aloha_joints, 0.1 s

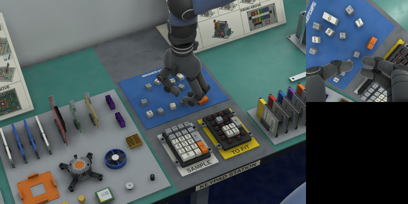R joints 111 9 -122 96 -60 18 -43, 757 67 897, -1 0 -100, -78 -63 1, 19, tips 0 -22 159, 15 20 160, -15 19 160. Torso joints 655. Camera -237 438 1964, 67 -19 -72, -31 -95 -3
[1.945, 0.150, -2.128, 1.676, -1.047, 0.322, -0.744, 0.12, 0.000, -0.022, 0.159, 0.015, 0.020, 0.160, -0.015, 0.019, 0.160, 0.655]

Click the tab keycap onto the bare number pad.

[1.884, 0.078, -2.100, 1.491, -1.091, 0.344, -0.565, 0.13, 0.000, -0.022, 0.160, 0.015, 0.019, 0.160, -0.015, 0.019, 0.159, 0.655]
